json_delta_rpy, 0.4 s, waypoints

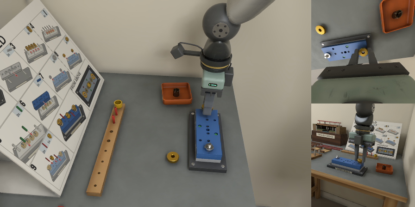R 465 -236 64, 1 0 -100, -8 -100 0, 27. Base. Camera 546 321 532, 7 -76 -64, -100 -9 0

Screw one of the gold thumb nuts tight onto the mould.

{"arm": {"position": {"x": -0.7, "y": 0.7, "z": 1.0}, "rotation": {"roll": 0.1, "pitch": 0.1, "yaw": -54.9}, "grip": 0.00}, "base": {"forward": 0.0, "left": -0.1, "turn_left": 0.0}}
